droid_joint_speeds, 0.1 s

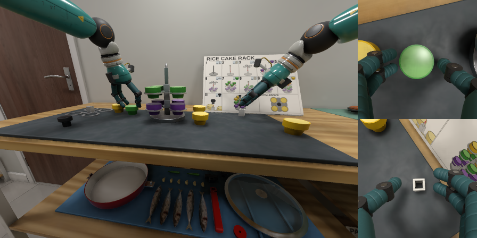R joints 109 87 -100 91 -52 37 -128, 619 -311 67, 43 45 -78, 72 -69 0, 44, tips 0 -31 145, 12 30 147, -12 30 147. L joints 115 49 -94 67 -78 59 -79, 694 132 56, 31 -18 -94, -51 -86 0, 56, tips 0 37 146, 12 -36 147, -12 -36 147. Torso joints 416. Camera 193 -10 141, 95 -10 -30, -11 -99 0

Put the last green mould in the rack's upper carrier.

[0.00, 0.00, 0.00, 0.00, 0.01, 0.00, -0.01, 0.65, 0.000, 0.000, 0.000, 0.000, 0.000, 0.000, 0.000, 0.000, 0.000, -0.04, -0.01, -0.01, -0.01, -0.02, -0.04, -0.01, 0.63, 0.000, -0.016, 0.000, 0.000, 0.016, 0.000, 0.000, 0.015, 0.000, 0.000]
